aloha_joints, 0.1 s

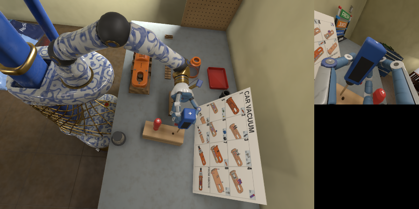R joints 20 47 27 94 75 -102 45, 567 -265 1029, 2 -100 -1, -100 -2 2, 35, tips 0 -36 147, 13 16 142, -13 15 142. Torso joints 470. Base. Camera 434 -481 1582, 6 44 -90, 100 5 8
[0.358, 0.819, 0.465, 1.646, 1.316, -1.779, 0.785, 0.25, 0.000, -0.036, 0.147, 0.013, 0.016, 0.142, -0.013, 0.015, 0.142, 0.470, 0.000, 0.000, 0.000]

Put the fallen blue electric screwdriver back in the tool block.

[0.372, 0.800, 0.470, 1.691, 1.327, -1.773, 0.815, 0.15, 0.000, -0.009, 0.136, 0.003, -0.003, 0.133, -0.001, 0.000, 0.133, 0.470, 0.000, 0.000, 0.000]
